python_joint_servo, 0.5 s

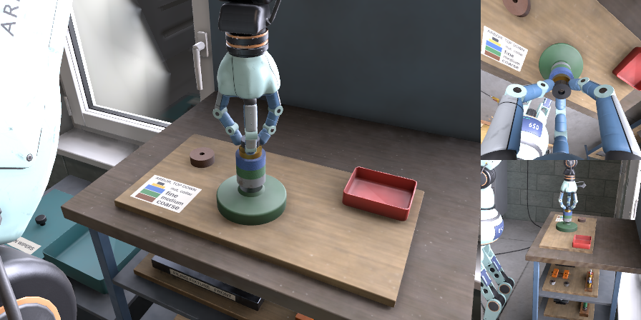R joints -5 18 107 -1 47 95, 452 36 145, 1 0 -100, 1 -100 0, 25, tips 0 -20 146, 19 11 146, -16 9 146. Torso joints 285. Base. Camera -65 -233 494, 73 40 -55, 47 -88 -3
arm.servo_j([-0.081, 0.316, 1.875, -0.020, 0.818, 1.652])
arm.gripper.move(0.025)
arm.move_thumb(0.000, -0.020, 0.146)
arm.move_index(0.019, 0.011, 0.146)
arm.move_middle(-0.016, 0.009, 0.146)
torso.move(0.285)
base.move(0.000, 0.000, 0.000)

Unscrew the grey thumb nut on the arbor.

arm.servo_j([-0.084, 0.315, 1.874, -0.022, 0.820, 0.546])
arm.gripper.move(0.009)
arm.move_thumb(0.000, -0.007, 0.139)
arm.move_index(0.000, -0.002, 0.136)
arm.move_middle(0.005, -0.001, 0.134)
